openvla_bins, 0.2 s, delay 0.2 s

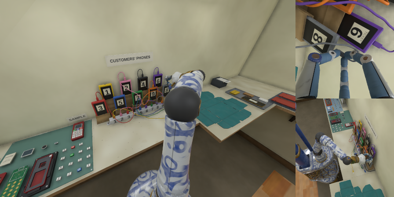R 153 -141 743, -42 -11 90, -15 -97 -19, 9, tips 0 -21 146, 8 3 145, -8 3 145. Base. Head -26 35. Camera 516, 0 -82 -57

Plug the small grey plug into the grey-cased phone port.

128 132 129 130 129 127 1 128 128 128 128 128 128 128 128 128 128 128 128 128 128
